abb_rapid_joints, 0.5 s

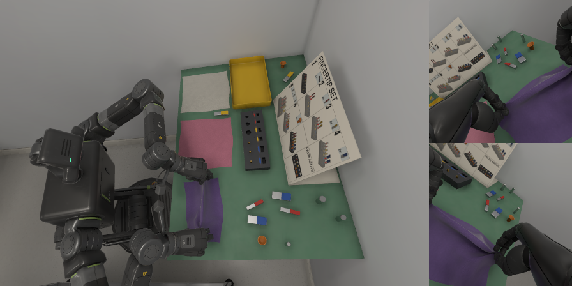R joints 120 70 -77 125 77 -89 64, 491 -281 81, 3 7 -100, 99 -15 2, 0, tips 16 42 122, 23 56 124, 6 56 124, -10 42 56, -22 42 51. L joints 124 9 -85 96 73 -83 77, 527 -95 82, 0 -7 -100, -97 22 -2, 0, tips 12 -46 120, 22 -42 123, 5 -57 123, -10 -43 56, -22 -42 51. Torso joints 114. Base. Camera 638 -349 846, -3 46 -89, 97 -20 -14
T_ROB_R: MoveAbsJ [120.5,70.0,-76.5,124.9,76.8,-89.0,63.7], vmax, fine, tool0;
T_ROB_R: g_MoveTo 0.0;
T_ROB_R: Set_thumb [15.7,41.6,122.0];
T_ROB_R: Set_index [23.5,56.3,124.1];
T_ROB_R: Set_middle [6.4,55.8,123.9];
T_ROB_R: Set_ring [-10.5,42.4,56.1];
T_ROB_R: Set_little [-21.9,41.9,51.1];
T_ROB_L: MoveAbsJ [124.3,9.5,-84.6,96.1,72.8,-83.0,77.2], vmax, fine, tool0;
T_ROB_L: g_MoveTo 0.0;
T_ROB_L: Set_thumb [12.4,-46.2,119.7];
T_ROB_L: Set_index [22.3,-42.1,122.6];
T_ROB_L: Set_middle [4.6,-56.7,122.7];
T_ROB_L: Set_ring [-10.1,-43.2,55.7];
T_ROB_L: Set_little [-22.0,-42.0,50.7];
Set_torso [114.4];
Set_base [0.0,0.0,0.0];

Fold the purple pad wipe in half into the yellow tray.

T_ROB_R: MoveAbsJ [122.3,69.0,-74.9,123.0,79.0,-91.4,62.3], vmax, fine, tool0;
T_ROB_R: Set_thumb [16.3,52.0,117.8];
T_ROB_R: Set_index [22.5,51.4,122.2];
T_ROB_R: Set_middle [5.5,50.8,122.0];
T_ROB_R: Set_ring [-10.2,42.3,56.2];
T_ROB_R: Set_little [-21.5,41.8,51.1];
T_ROB_L: MoveAbsJ [125.7,9.3,-83.0,94.5,74.5,-84.3,75.5], vmax, fine, tool0;
T_ROB_L: Set_thumb [18.7,-66.8,108.6];
T_ROB_L: Set_index [17.8,-30.3,115.9];
T_ROB_L: Set_middle [4.9,-46.1,117.8];
T_ROB_L: Set_ring [-10.3,-43.5,55.6];
T_ROB_L: Set_little [-21.6,-42.0,50.6];
